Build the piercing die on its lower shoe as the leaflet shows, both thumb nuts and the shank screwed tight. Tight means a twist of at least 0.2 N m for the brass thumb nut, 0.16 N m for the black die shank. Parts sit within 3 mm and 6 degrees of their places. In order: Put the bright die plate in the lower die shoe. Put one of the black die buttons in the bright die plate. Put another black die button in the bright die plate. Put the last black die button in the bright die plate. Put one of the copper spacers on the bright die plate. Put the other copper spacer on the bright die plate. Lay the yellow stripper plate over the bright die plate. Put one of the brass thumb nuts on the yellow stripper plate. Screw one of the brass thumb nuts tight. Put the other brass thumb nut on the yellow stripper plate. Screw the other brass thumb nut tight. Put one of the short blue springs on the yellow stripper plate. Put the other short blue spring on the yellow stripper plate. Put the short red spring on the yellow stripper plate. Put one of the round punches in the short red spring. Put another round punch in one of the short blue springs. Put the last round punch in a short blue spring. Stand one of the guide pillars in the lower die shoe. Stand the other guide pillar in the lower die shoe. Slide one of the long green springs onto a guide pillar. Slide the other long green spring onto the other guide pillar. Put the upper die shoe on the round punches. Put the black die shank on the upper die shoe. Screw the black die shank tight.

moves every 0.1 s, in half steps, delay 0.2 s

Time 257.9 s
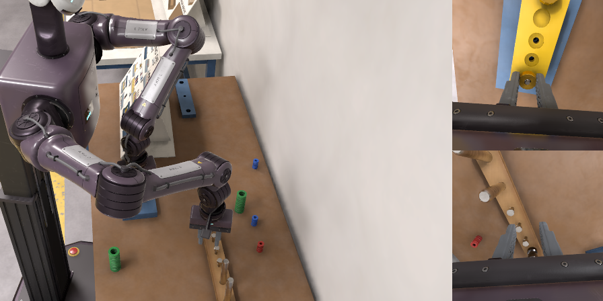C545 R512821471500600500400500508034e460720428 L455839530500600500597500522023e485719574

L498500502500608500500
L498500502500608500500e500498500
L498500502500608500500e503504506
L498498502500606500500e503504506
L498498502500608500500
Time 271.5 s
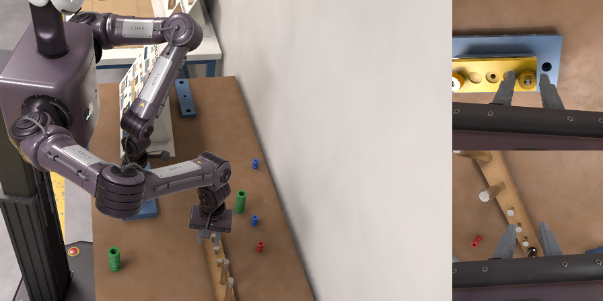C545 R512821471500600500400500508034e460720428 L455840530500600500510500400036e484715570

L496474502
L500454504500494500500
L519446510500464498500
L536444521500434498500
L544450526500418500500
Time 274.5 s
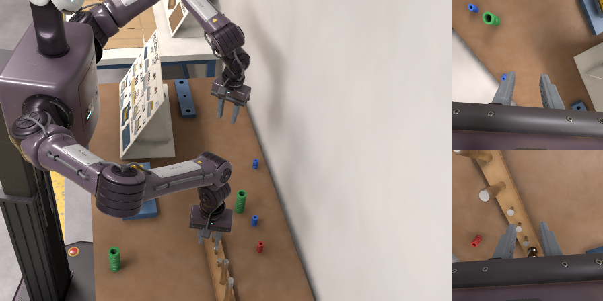C545 R512821471500600500400500508034e460720428 L523786564497600492407500536036e473701622

L546474524500414500500e505494486
L548474524500414500500e505494484
L548474526498412498500e511502483
L546476526498412498500e510496477
L546478526500414498500e511494471
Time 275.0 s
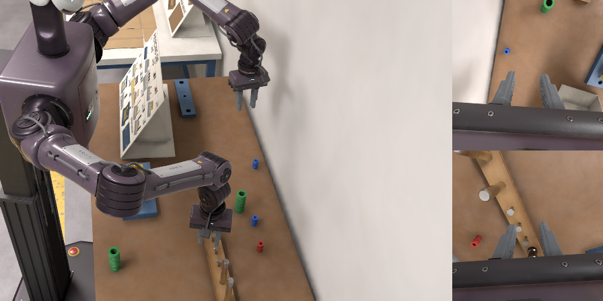C545 R512821471500600500400500508034e460720428 L537779571504600491411500454036e472700621

L546480526500414498500e515500467
L544490526500414498500e517502460
L542504524500422498500e521510462
L525546514500454498500e522530482
L505592506500486498500
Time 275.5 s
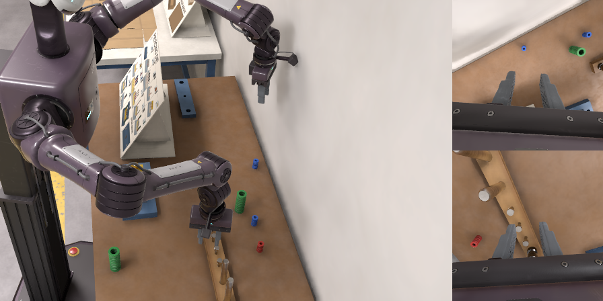C545 R512821471500600500400500508034e460720428 L551775579511599497474500403036e475699615

L496614502
L496616502
L496618500500500500500
L496618500
L496616498
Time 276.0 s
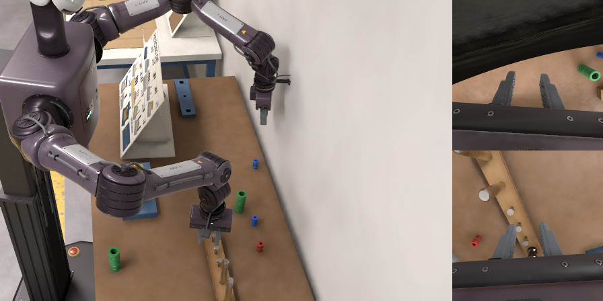C545 R512821471500600500400500508034e460720428 L553802580511599499487500401036e480711615

L496614498
L496596500e514554477
L496574502e512546481
L498544500e507540485
L496520498e503528490
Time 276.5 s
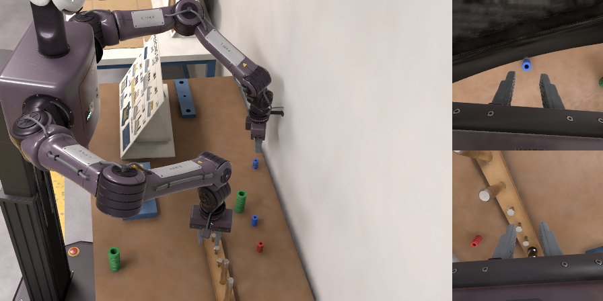C545 R512821471500600500400500508034e460720428 L553832580511599499487500401036e484728612

L496508500
L496510502
L496512500
L498510500
L498510500
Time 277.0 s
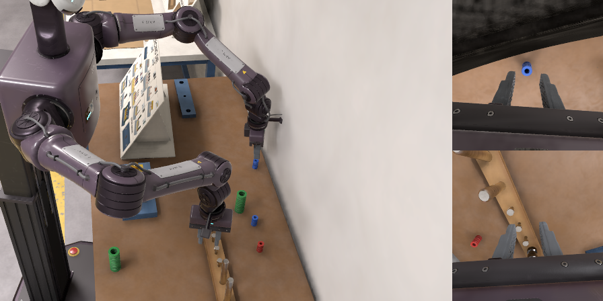C545 R512821471500600500400500508034e460720428 L553839580511599499487500401036e485734611

L496510500
L496506500
hold
hold
hold
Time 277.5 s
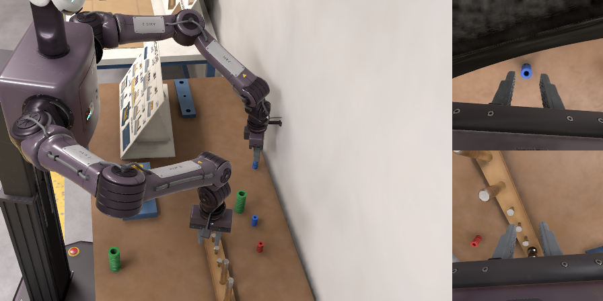C545 R512821471500600500400500508034e460720428 L553841580511599499487500401036e485736610

hold
hold
L496496500
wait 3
L496508502
L496520504
L496532502
L496538500
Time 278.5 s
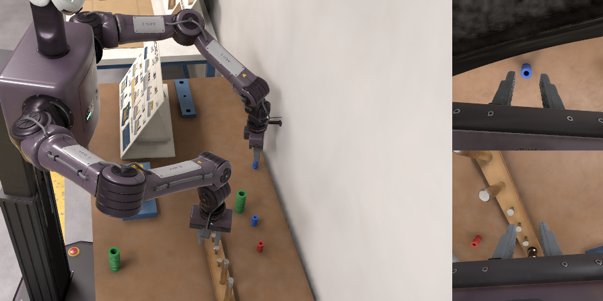C545 R512821471500600500400500508034e460720428 L553842580512599499487500401036e485736610

L496530500
L496518500
L498506502
hold
hold
